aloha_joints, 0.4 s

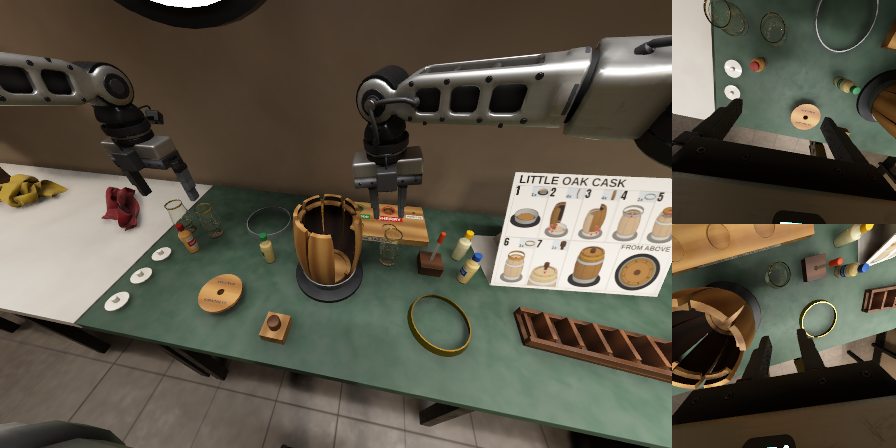R joints 107 8 -107 77 -75 90 65, 476 -36 257, 1 -19 -98, 0 -98 19, 36. L joints -48 123 31 78 117 -75 7, 470 450 253, 0 0 -100, 0 -100 0, 110. Torso joints 469. Base. Camera 122 13 547, 72 12 -69, 16 -99 0
[-0.831, 2.155, 0.545, 1.366, 2.036, -1.310, 0.115, 1.00, 1.864, 0.147, -1.862, 1.348, -1.314, 1.573, 1.141, 0.33, 0.469, 0.000, 0.000, 0.000]

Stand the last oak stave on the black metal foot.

[-0.830, 2.155, 0.545, 1.366, 2.035, -1.311, 0.116, 1.00, 1.956, 0.535, -1.915, 1.668, -1.346, 1.577, 1.080, 0.33, 0.469, 0.000, 0.000, 0.000]
